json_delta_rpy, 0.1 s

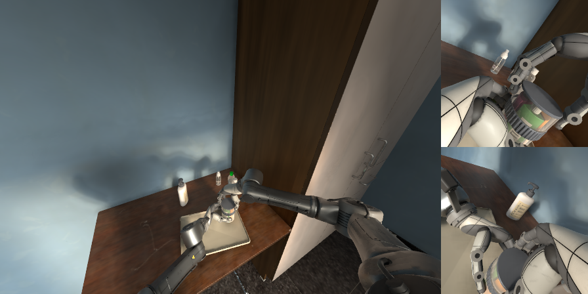R 626 -259 103, -3 1 -100, 80 61 -2, 67, tips 12 11 134, 26 92 135, 6 94 135, -12 87 131. L 630 -257 45, -11 -93 -34, -99 11 0, 61, tips 12 -11 134, 25 -88 135, 7 -89 135, -11 -88 131. Base. Camera 141 -35 742, 82 -30 -48, -35 -94 0

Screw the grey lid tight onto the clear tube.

{"right": {"position": {"x": 0.0, "y": 1.0, "z": 0.1}, "rotation": {"roll": 0.2, "pitch": -0.1, "yaw": -5.9}, "grip": 0.50, "thumb": {"thumb_x": 1.0, "thumb_y": 4.0, "thumb_z": -1.0}, "index": {"index_x": -0.1, "index_y": -2.9, "index_z": -0.9}, "middle": {"middle_x": 0.0, "middle_y": -1.9, "middle_z": 0.0}}, "left": {"grip": 0.44}}
